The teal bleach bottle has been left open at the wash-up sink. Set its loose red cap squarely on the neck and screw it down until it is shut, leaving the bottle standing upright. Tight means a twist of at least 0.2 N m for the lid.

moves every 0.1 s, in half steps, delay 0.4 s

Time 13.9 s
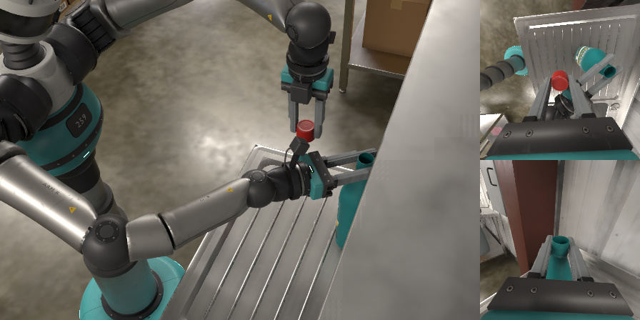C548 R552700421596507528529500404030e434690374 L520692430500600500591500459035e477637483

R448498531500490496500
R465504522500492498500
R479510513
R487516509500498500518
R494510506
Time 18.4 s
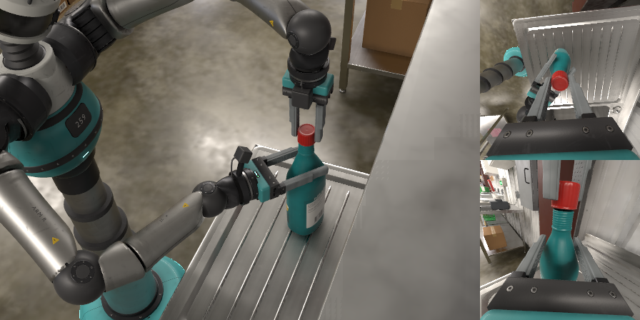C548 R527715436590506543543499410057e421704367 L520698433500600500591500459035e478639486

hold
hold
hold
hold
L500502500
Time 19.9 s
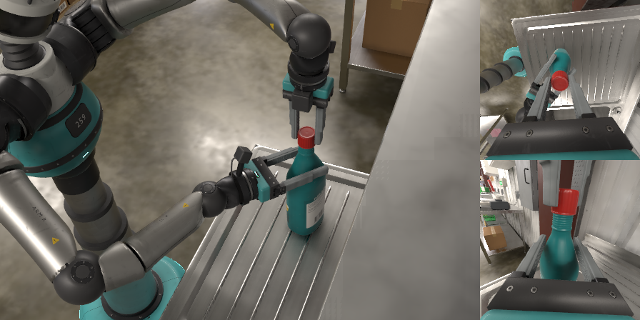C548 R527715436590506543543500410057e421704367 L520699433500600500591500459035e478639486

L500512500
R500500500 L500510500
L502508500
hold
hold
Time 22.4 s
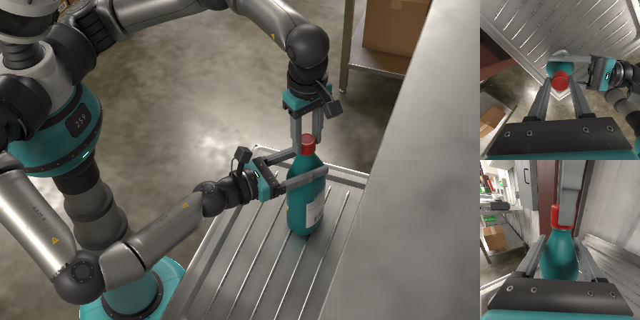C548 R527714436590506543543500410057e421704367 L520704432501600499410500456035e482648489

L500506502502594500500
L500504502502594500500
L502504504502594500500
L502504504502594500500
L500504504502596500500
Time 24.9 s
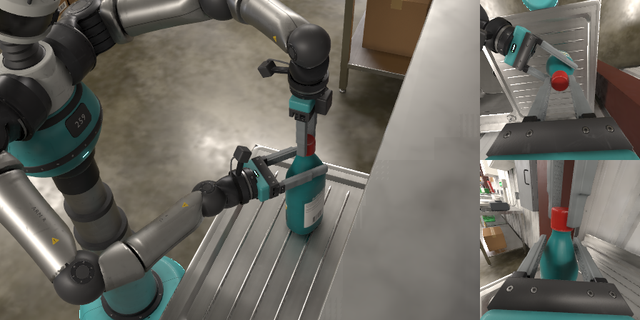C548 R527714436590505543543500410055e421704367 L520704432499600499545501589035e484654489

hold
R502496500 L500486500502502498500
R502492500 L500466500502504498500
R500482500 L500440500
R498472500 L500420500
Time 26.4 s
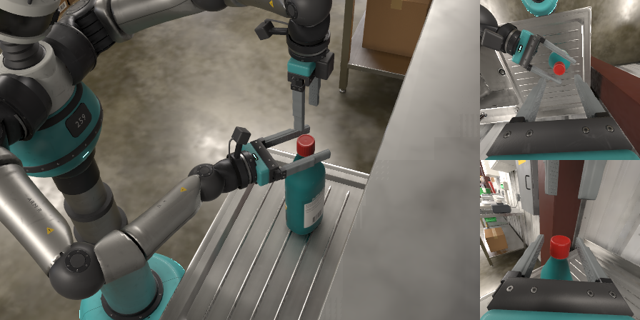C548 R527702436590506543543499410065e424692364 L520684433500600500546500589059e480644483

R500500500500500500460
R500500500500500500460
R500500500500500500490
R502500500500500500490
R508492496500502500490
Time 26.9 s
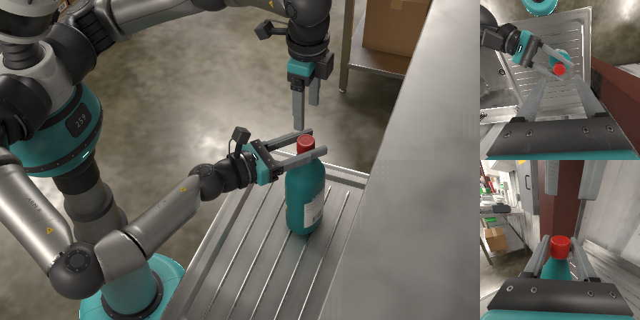C548 R527702436590506543543499410038e424692363 L520684432500600500546500589059e480644483

R517480491
R535476480500506498500
R554480469500510498500
R567490460500512498500
R573494456500514498500
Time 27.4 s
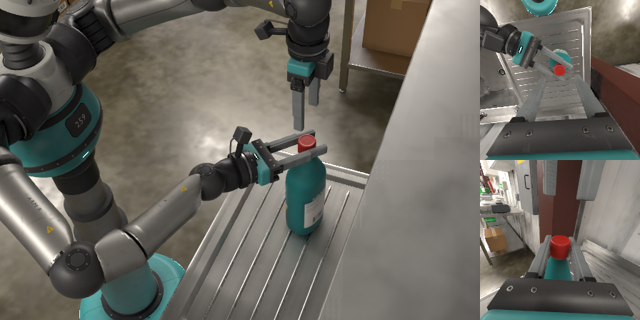C548 R528702435590507543543500410034e425692364 L520684432500600500546500589059e480644483

R571496456500514500500
R567496460500512500500
R554498467500510500500
R540504476500508500500
R525510485500506500500
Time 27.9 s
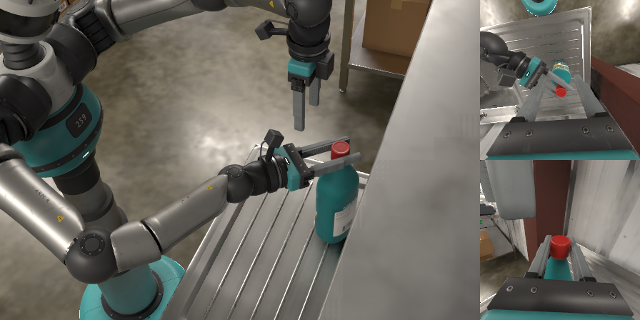C548 R545699426594506534534500406034e430690369 L520684432500600500546500589059e480644483

R513516491
R504512496
hold
hold
R500502500500500500524
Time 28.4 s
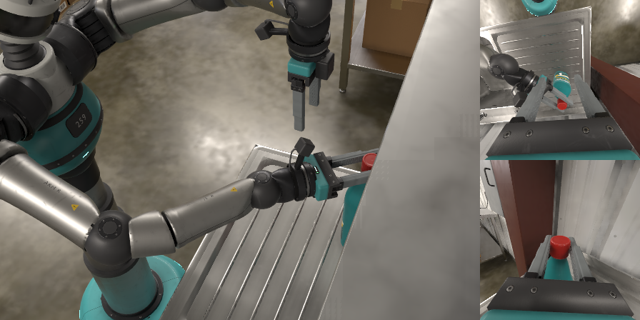C548 R556700419596506527527500404034e436690377 L520684432500600500546500589059e480644483

hold
hold
hold
R500502500500500500524
R488502497
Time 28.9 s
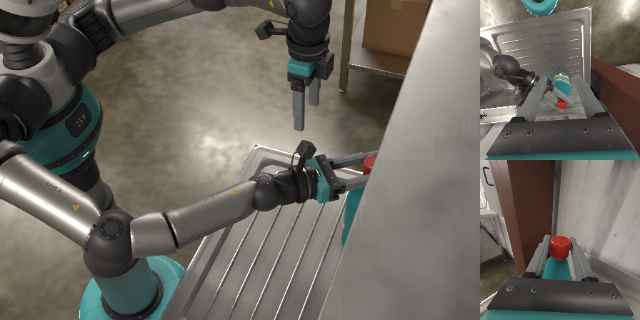C548 R557701419596506527527500404043e436692378 L520684432500600500546500589059e480644483

R472500492
R453498485
R435496480
R425494479
R425494481
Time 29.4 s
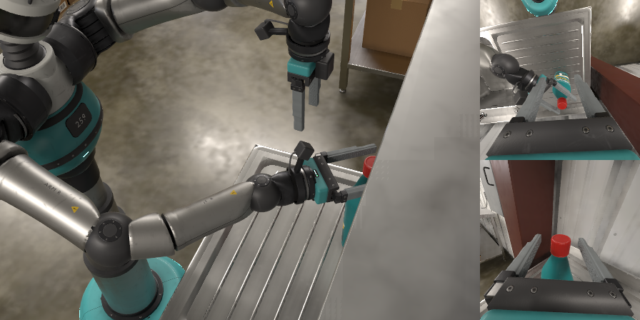C548 R555702418596506527527500404080e436692377 L520684433500600500546500589059e480644483

R439496484
R457498489
R476500495
hold
hold
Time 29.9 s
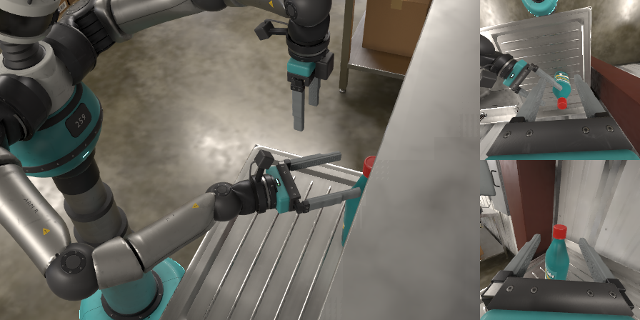C548 R537700413596506526526499404080e424691362 L520684432500600500546500589059e480644483

hold
hold
hold
hold
hold
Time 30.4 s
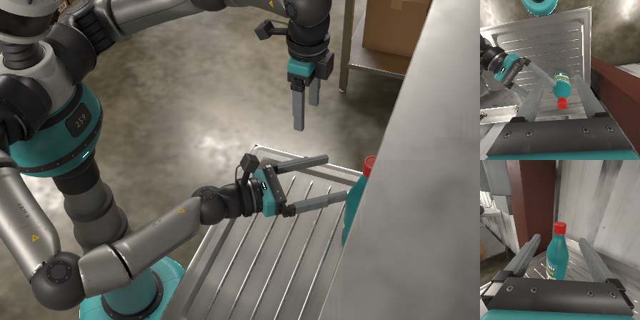C548 R533700412596506527527500404080e419691358 L520684432500600500546500589059e480644483

hold
hold
hold
hold
hold
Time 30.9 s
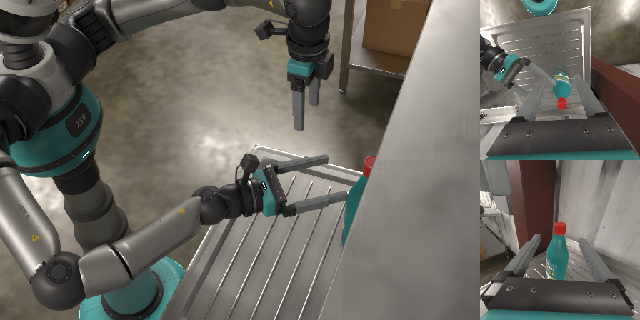C548 R533700412596506527527500404080e419691359 L520684432500600500546500589059e480644483

done
